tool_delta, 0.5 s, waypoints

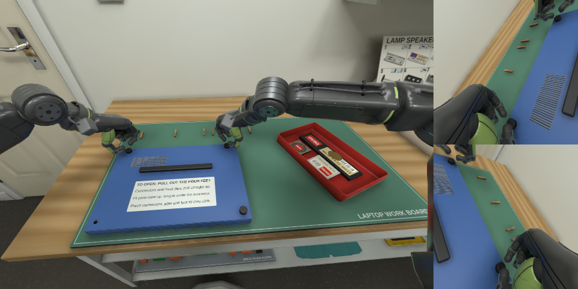R 34 371 402, 0 100 0, -63 0 78, 4, tips 18 32 106, 18 59 108, 6 43 74, -10 41 66, -21 39 60. L -269 369 380, 1 100 0, -52 0 -85, 4, tips 18 -32 106, 18 -60 108, 7 -44 74, -10 -41 66, -22 -39 59. Base. Head -7 43. Camera 1204, 0 68 73, 100 0 0

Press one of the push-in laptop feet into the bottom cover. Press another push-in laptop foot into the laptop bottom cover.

R499500510500500499496t500505500i501492499m500500500l500500500 L501502512499499499496t500495500i501510500m500500500r500500499l500500500 B500500500
